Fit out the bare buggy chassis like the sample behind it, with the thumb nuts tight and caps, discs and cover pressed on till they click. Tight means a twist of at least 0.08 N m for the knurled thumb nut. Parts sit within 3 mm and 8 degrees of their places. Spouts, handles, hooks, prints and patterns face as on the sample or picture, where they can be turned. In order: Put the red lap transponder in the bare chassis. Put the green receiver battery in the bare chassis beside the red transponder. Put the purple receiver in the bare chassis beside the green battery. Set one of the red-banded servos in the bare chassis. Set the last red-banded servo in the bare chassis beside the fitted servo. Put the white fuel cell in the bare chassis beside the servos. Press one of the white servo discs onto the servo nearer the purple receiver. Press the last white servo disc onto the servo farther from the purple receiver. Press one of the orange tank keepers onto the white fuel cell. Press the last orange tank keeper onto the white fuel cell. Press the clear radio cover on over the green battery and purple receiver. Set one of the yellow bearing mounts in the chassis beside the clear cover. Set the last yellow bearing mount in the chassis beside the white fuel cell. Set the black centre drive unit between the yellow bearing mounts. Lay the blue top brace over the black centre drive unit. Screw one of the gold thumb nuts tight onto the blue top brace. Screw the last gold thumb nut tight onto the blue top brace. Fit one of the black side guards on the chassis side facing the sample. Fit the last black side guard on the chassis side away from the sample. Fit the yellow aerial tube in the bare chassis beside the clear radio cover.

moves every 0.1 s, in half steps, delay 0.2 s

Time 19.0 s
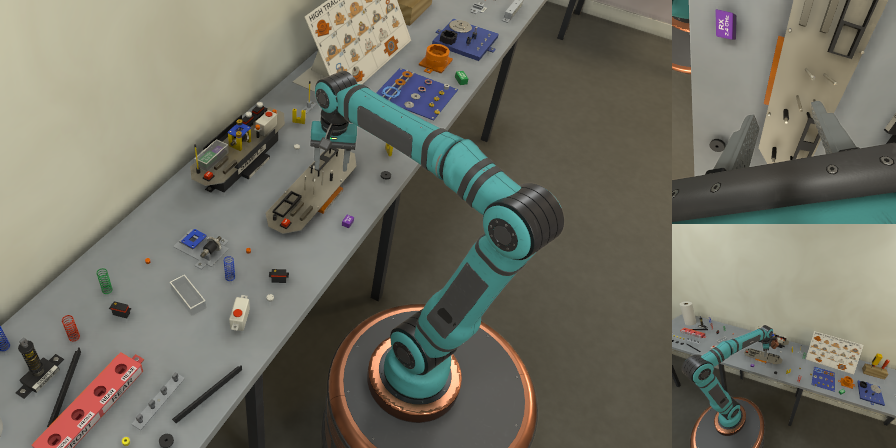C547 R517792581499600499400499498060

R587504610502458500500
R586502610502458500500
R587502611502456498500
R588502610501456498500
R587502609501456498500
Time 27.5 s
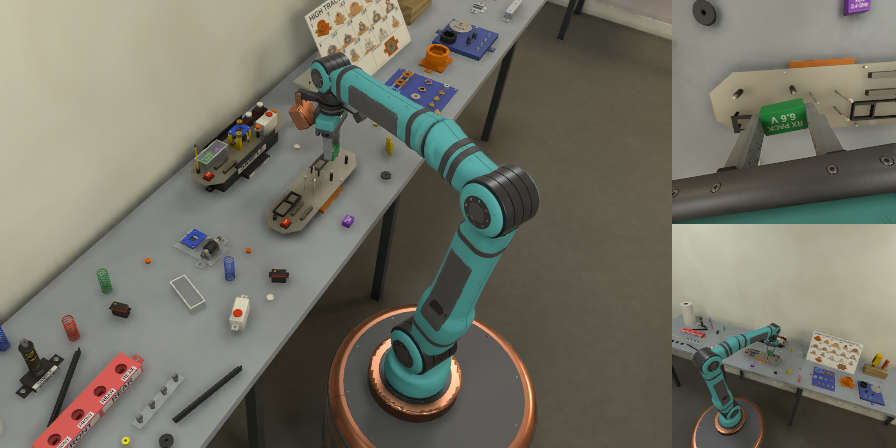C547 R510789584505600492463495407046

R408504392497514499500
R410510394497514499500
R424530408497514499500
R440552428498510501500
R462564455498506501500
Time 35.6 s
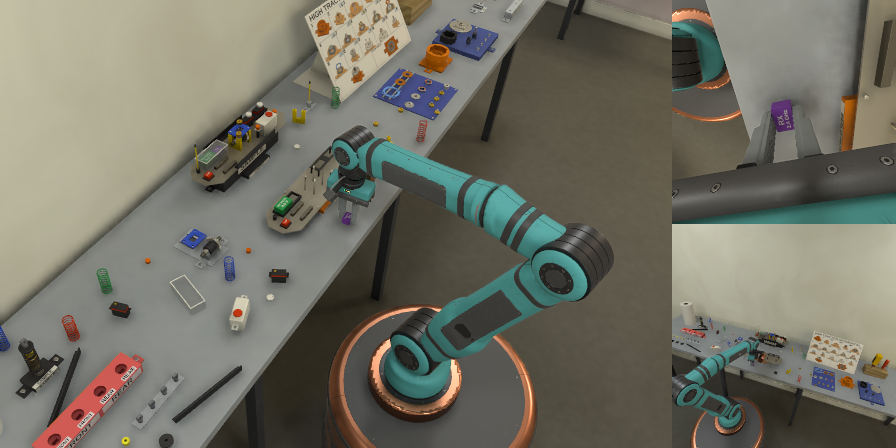C547 R525808550500600500408500539020

R465464514496414499500
R461478517494404499500
R459484515494400500500
R461486516494400502500
R462488516493400503500
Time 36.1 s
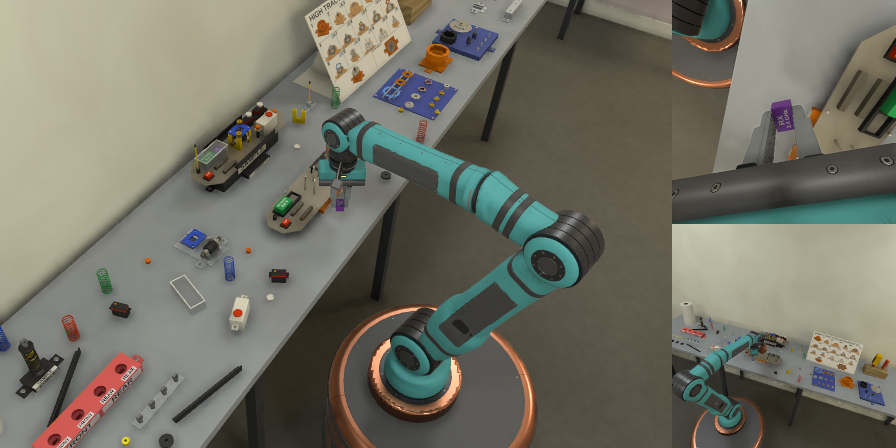C547 R516800553502600497404501472020

R462488516492400504500
R459488517493400505500
R461488516492400504500
R459488515493400504500
R461488514492400506500
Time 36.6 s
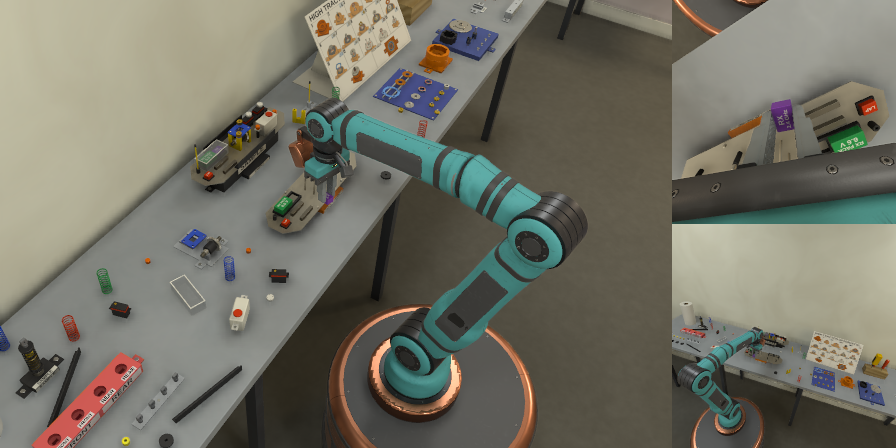C547 R508797556503600494446496416020

R460488515492400506500
R463486515492400507500
R462488516491400508500
R461486516490400509500
R461488514489400509500
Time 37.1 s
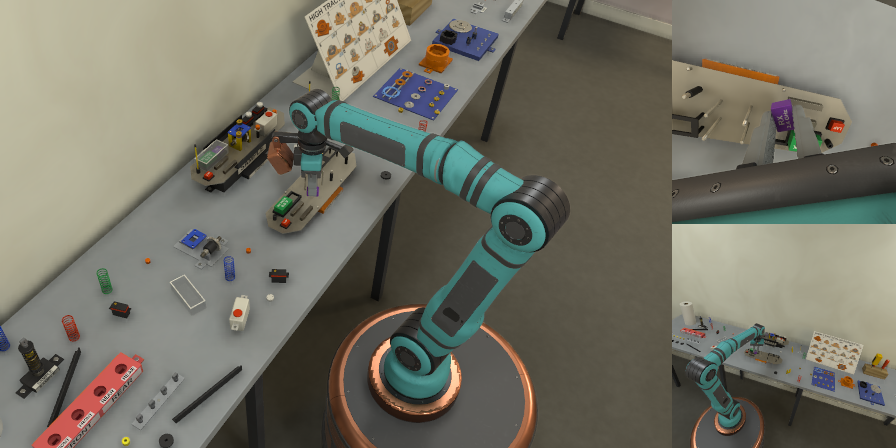C547 R500795559504599491516490402020

R459488515490400508500
R462490515490402509500
R467500513492412509500
R473512511492428509500
R481530507494450506500
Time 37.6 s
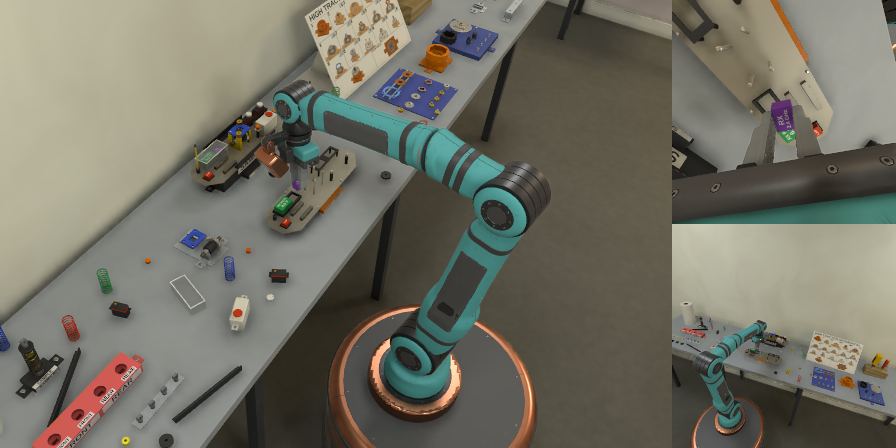C547 R492794562506599488572487432020

R490540503497470502500
R497532499
R500518500
hold
R502500499
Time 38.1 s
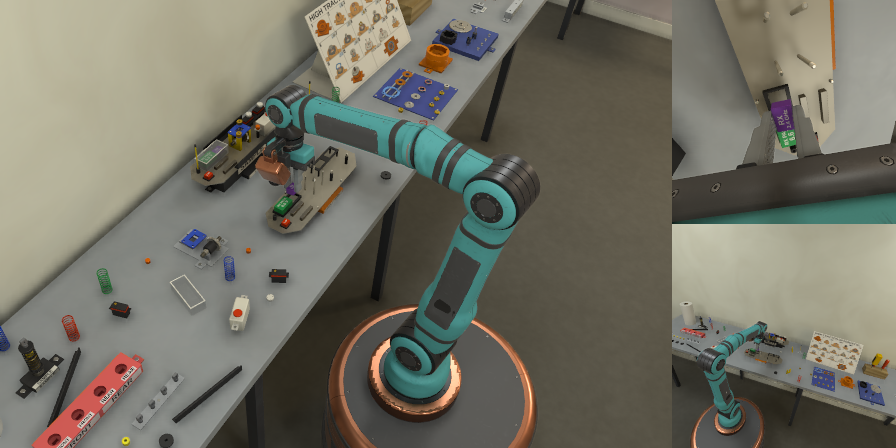C547 R489800563507599487586488450020

hold
hold
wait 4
R503508498
R503518498499500503500
R502520499
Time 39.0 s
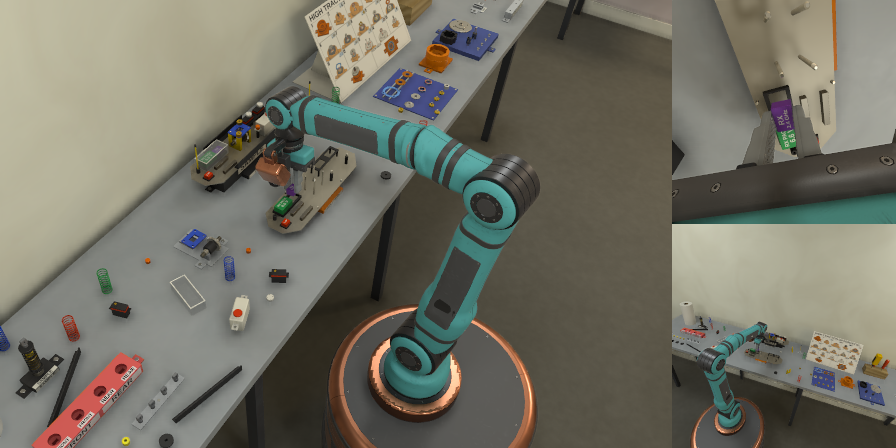C547 R489801563506599487586488450020

R500516500
R499512503
R500508504
R500508504
R502506503
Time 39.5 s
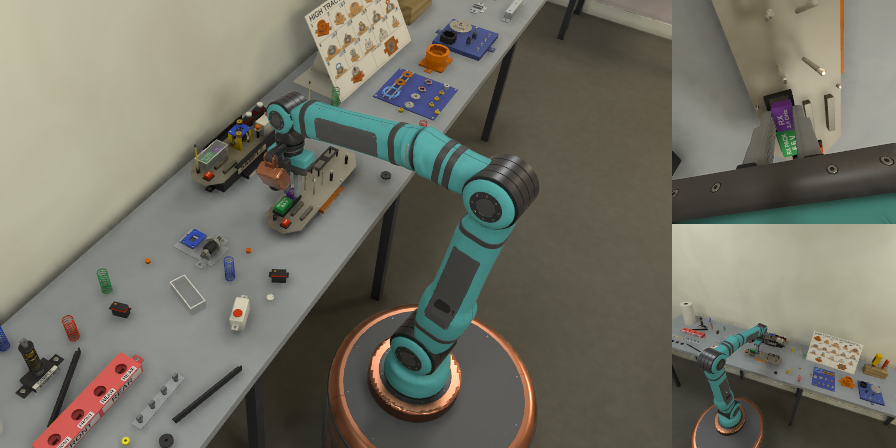C547 R489804564505599486586488450020

R501506502508500502500
R502506499516500507500
R502506496522500510500
R502506496522500510500
R502506496516500507500
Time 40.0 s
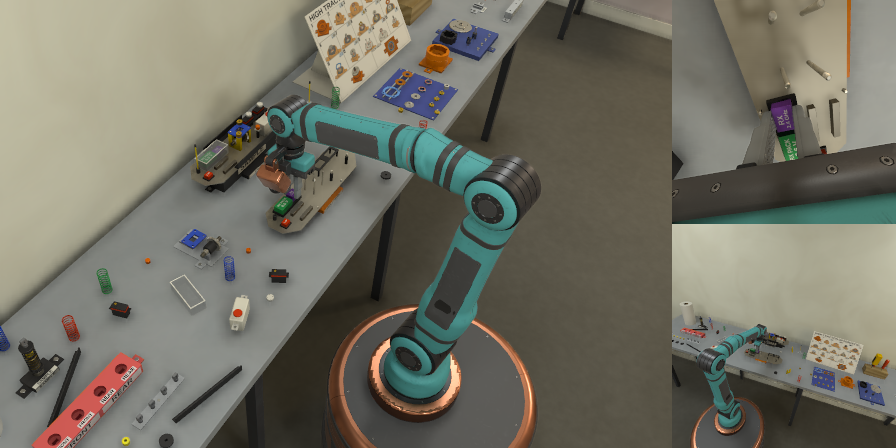C547 R489806564503600493586494450020

hold
hold
R502500499
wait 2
R502498499500500500510
R502498499500500500505
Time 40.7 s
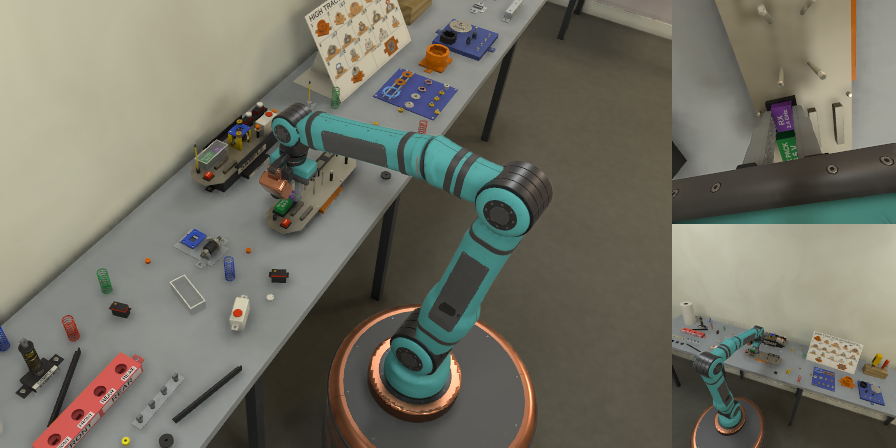C547 R489807564500600500586500450020

hold
hold
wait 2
R502480496
R501464490500504500500
R499454463500516500500
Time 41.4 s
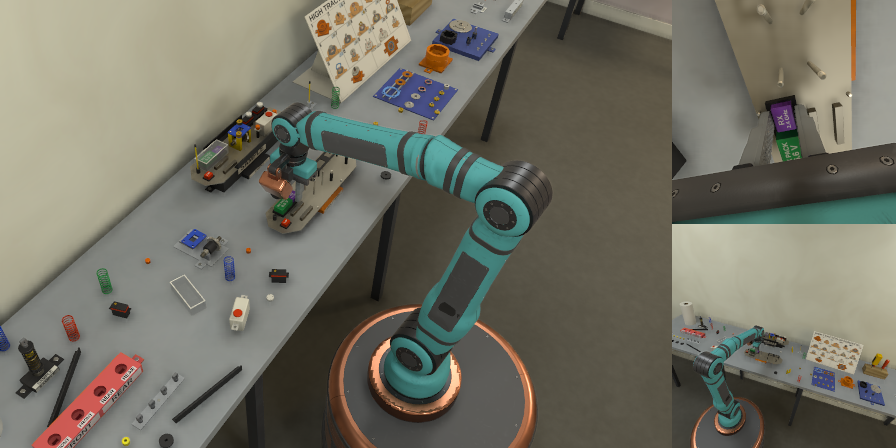C547 R489807564500600500586500450025

R496456430500532500506
R492464397500548500500
R491470378500558500500
R490476367500564500500
R490478363500566500500
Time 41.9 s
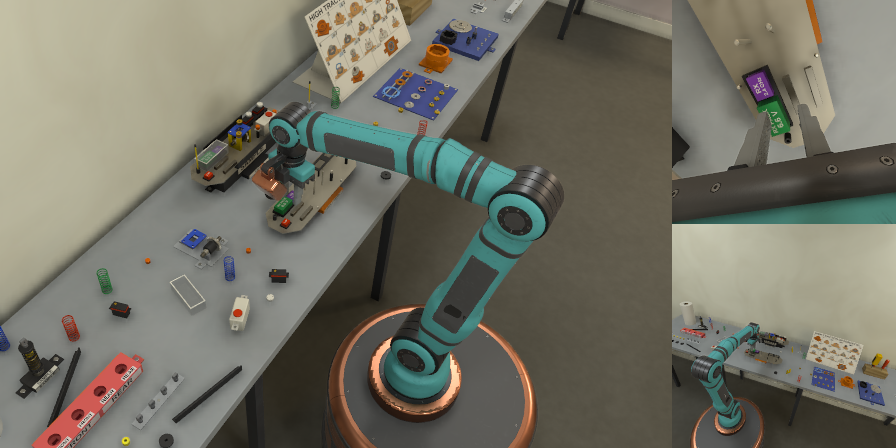C547 R488799549500600500572500431031

R490478359499566502500
R489478360499566502500
R491478359499566502500
R492484362497564501500
R491506378497558501500
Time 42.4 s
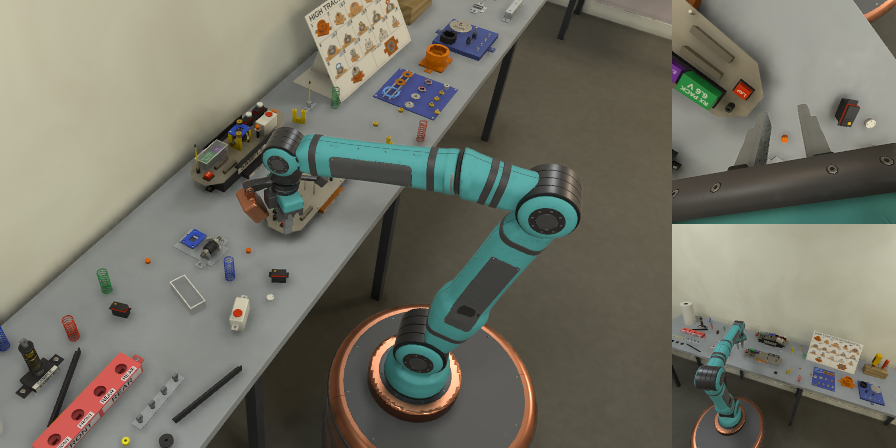C547 R485794518500600501528501404031

R493530400498548500500
R496548433498532500500
R499552462
R501540484
hold
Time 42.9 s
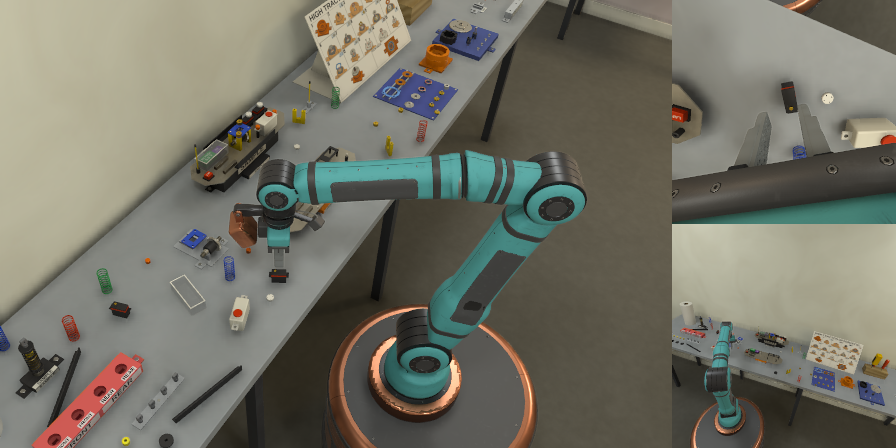C547 R484800502500600501502501400031

hold
hold
hold
R502514500
R502528498
R502538498
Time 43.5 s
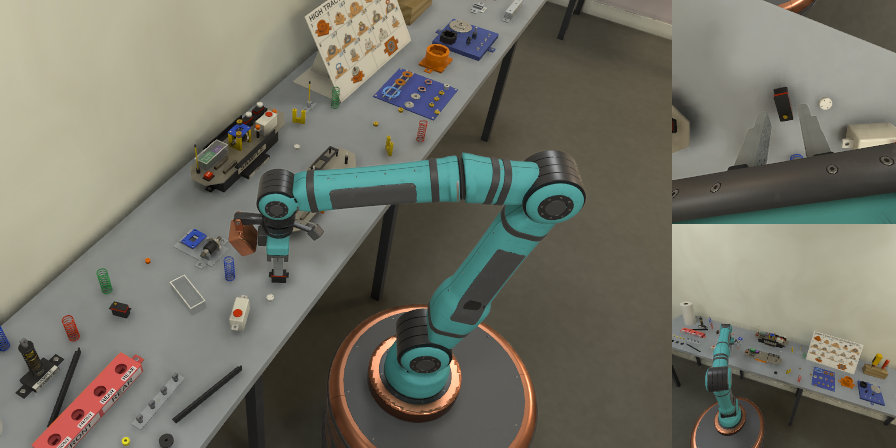C547 R484803501500600500501500400031

R502534498
R502524500
hold
hold
R502498500500502500481
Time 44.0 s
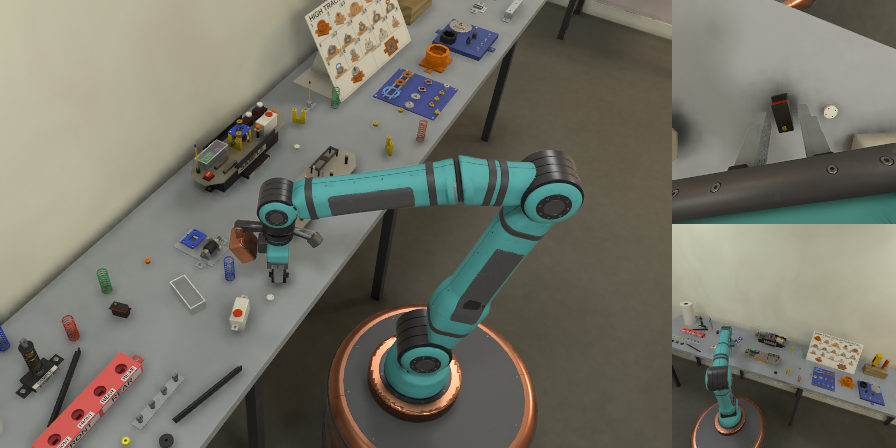C547 R484809501500600500501500400031

hold
hold
hold
hold
R502498500500500500494
hold
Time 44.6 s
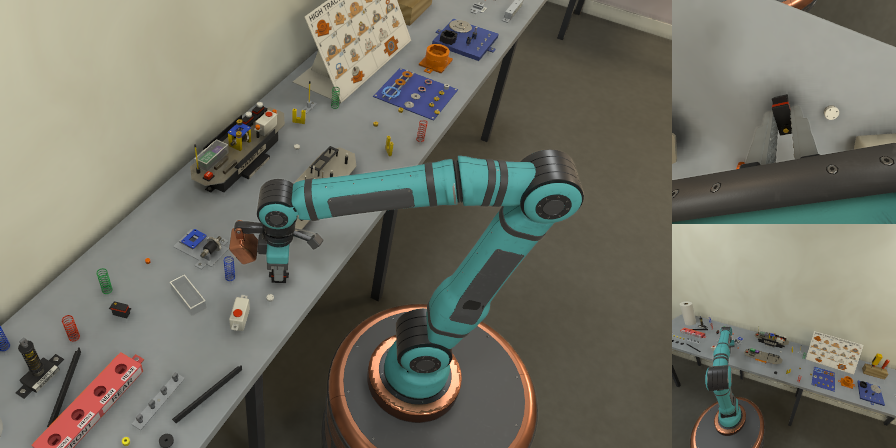C547 R484810501500600500500500400016

hold
R502478502
R502454506500504500500
R508424524500516500500
R514408548498532500500
R522408578498552498500
R527422602498566496500
R530446621497578494500
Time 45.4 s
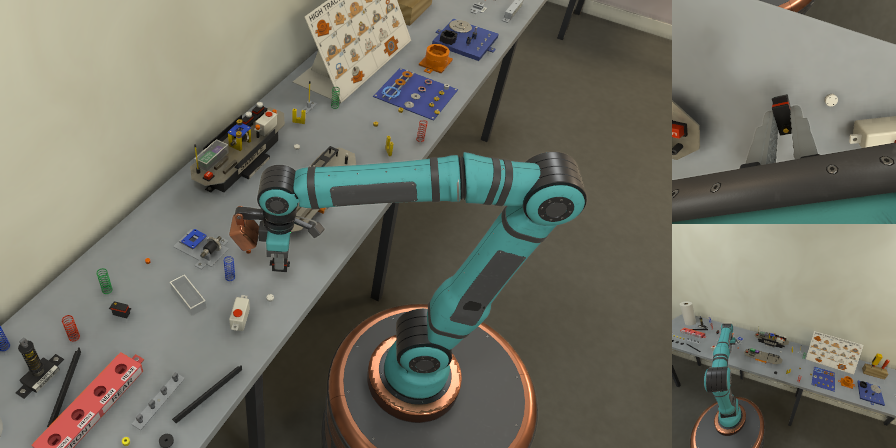C547 R485798506500600499489499401016

R534464632498586492500
R535476637497590493500
R535484638498590492500
R536488636499590491500
R537488638500590489500
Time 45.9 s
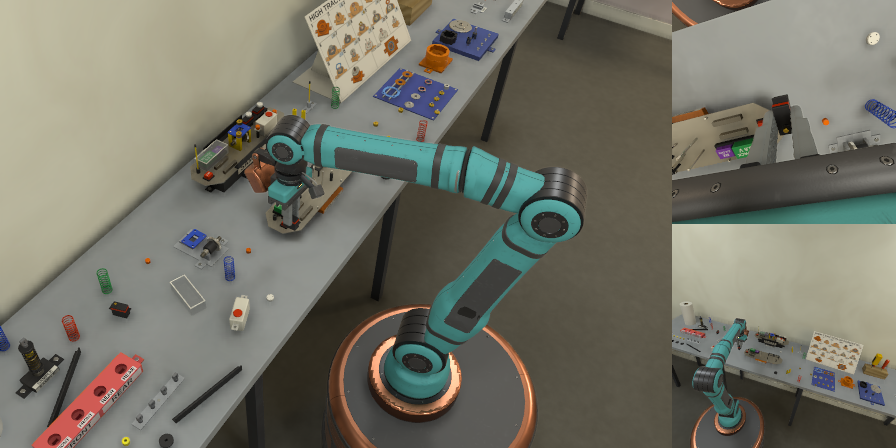C547 R492788534502600494432497427016

R536488639502590488500
R535488640501590487500
R536490639501590487500
R537492639500592485500
R538492638500592486500
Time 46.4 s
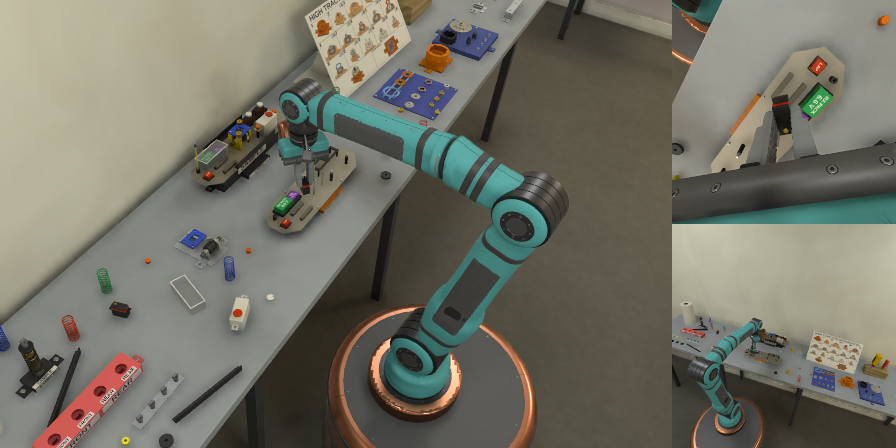C547 R498785563505599490401503483016

R535498635503588484500
R530522618503576486500
R524548593504560489500
R517562560502540493500
R510562533
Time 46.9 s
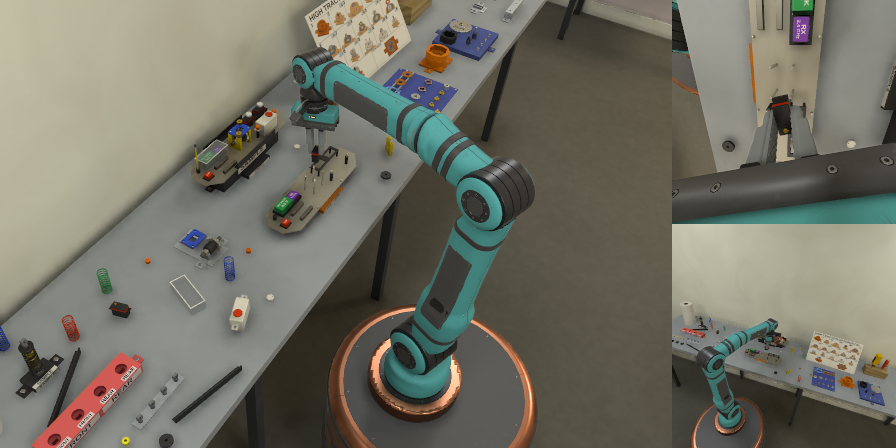C547 R504786587507599487408512537016

R506542512501510497500
hold
hold
hold
R501498497
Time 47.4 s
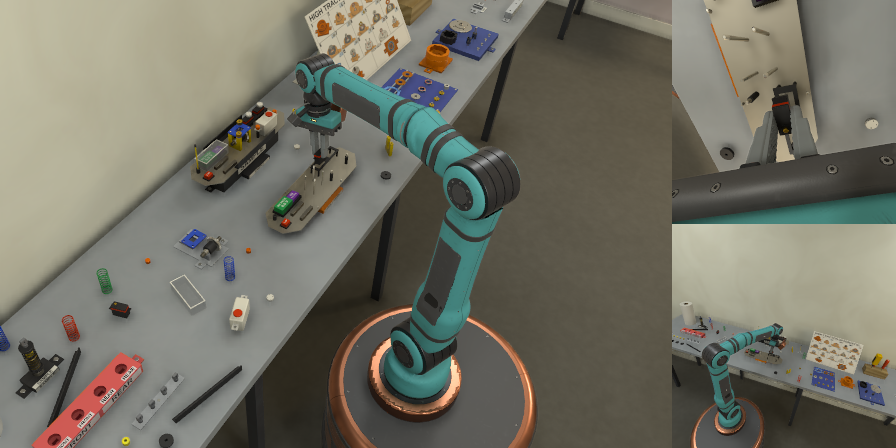C547 R506796593508599486414514550016

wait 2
R500502500
R500506500
R499508503
R499508503
R499508503
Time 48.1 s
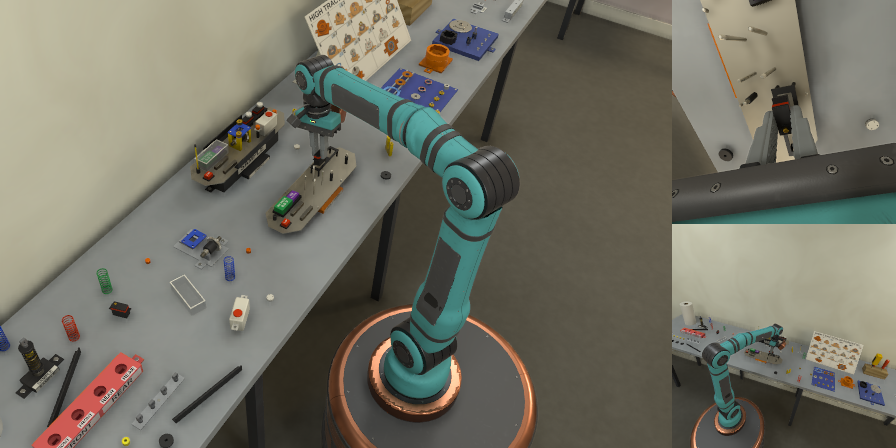C547 R506797593508599486414514550016

R501506502503500501500
R503506501507500505500
R503506498514500508500
R504508495520500511500
R503512494524500514500
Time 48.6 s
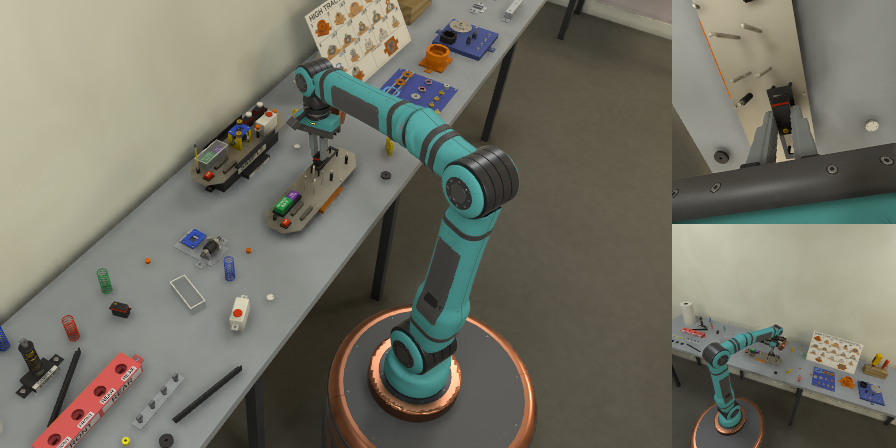C547 R506799594506599489414511550016

R503516494
R502516496510500508500
R502514499
R502510499
hold
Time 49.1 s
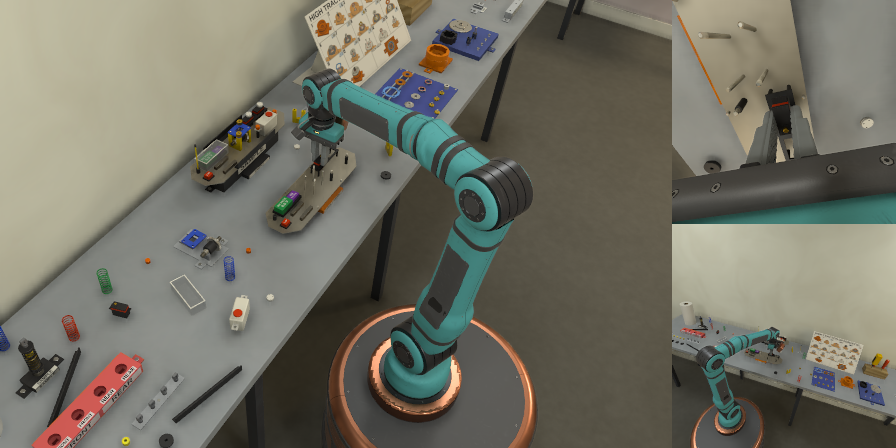C547 R506803593500600500414500551016

hold
hold
R501500497499500498510
R501500497499500498505
hold
hold
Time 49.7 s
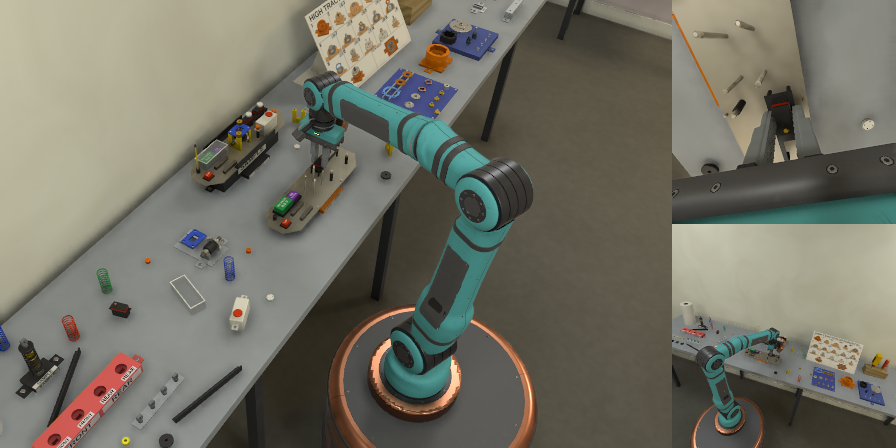C547 R506803593500600500414500551025

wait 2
R502480499
R501460497
R492434486501494502500
R479422473501488502500
R456434447500476500500
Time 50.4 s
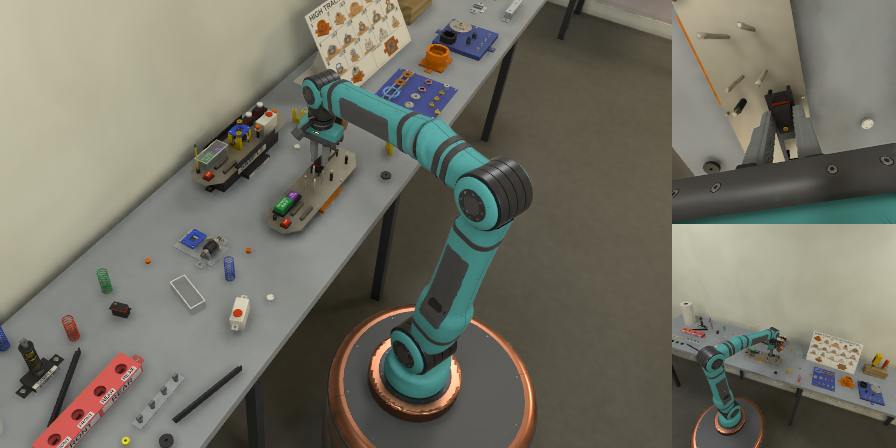C547 R506800593500600500414500551021

R435454424500468500510
R419478407500460500500
R413492399500456500500
R412502397500454500500
R409504396498454501500
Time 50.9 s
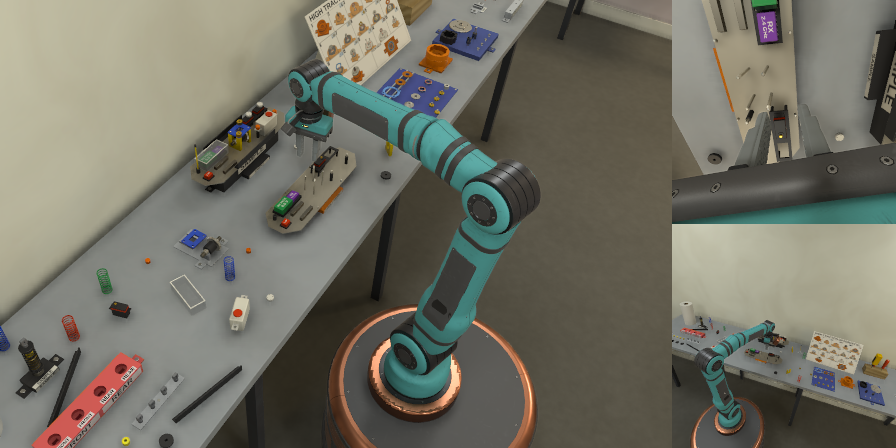C547 R494790580500600501405500533031

R410506396499456502500
R410506395498456502500
R411506396498456502500
R410506397498454500500
R411506396498454500500
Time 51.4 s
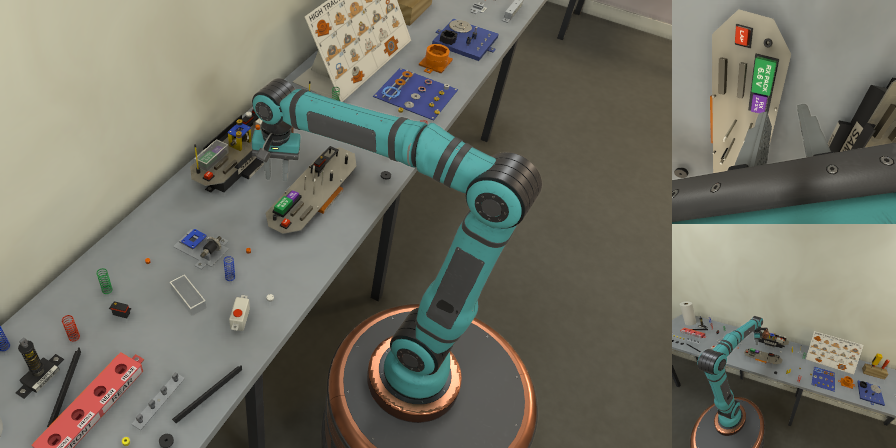C547 R475791559500600501400500501031

R409506395500454500500
R409506396500454502500
R409506397500454502500
R410506398498456501500
R408506397497456501500
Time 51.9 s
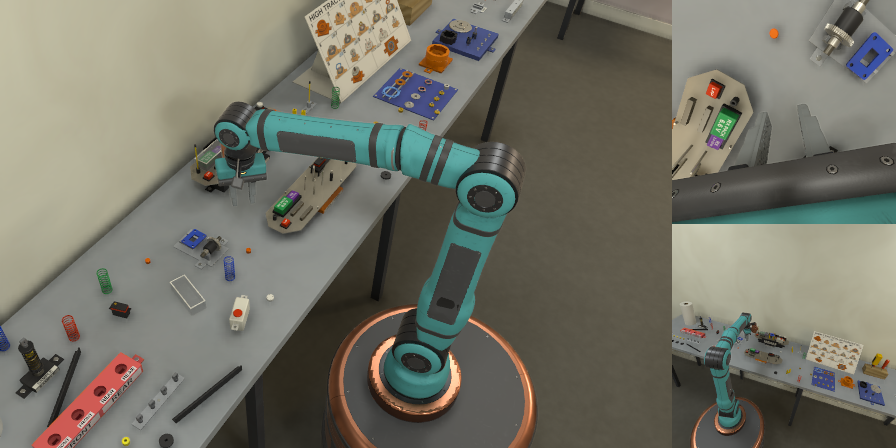C547 R456792538500600501405501468031

R411506396497456501500
R410506396499454502500
R409506395499454502500
R409504396499454502500
R408506397497454500500
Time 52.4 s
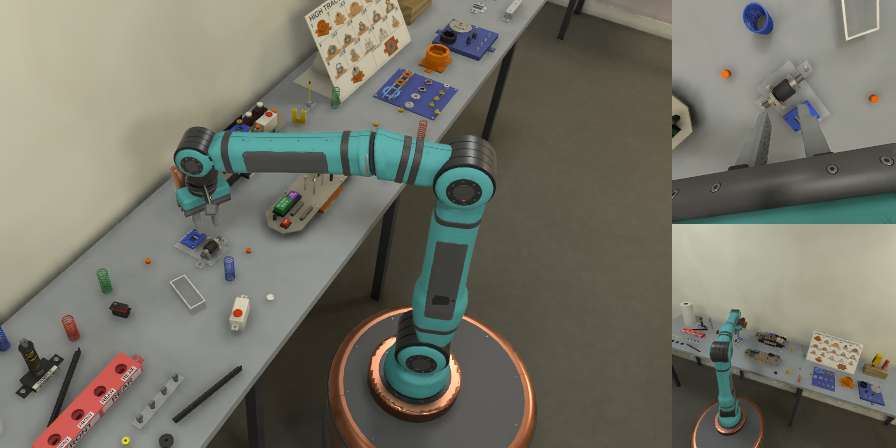C547 R437793517500600501420501440031

R409506399499456501500
R410506398499456501500
R410506398498456501500
R409506398500454500500
R411508400500454500500
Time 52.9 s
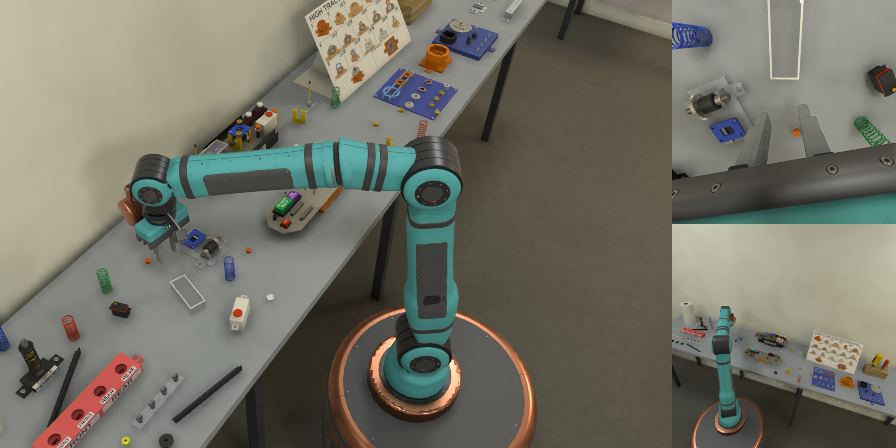C547 R416795493500600501447500416031

R417512406498458501500
R428520419498464501500
R450530442498474501500
R471538468
R488530487
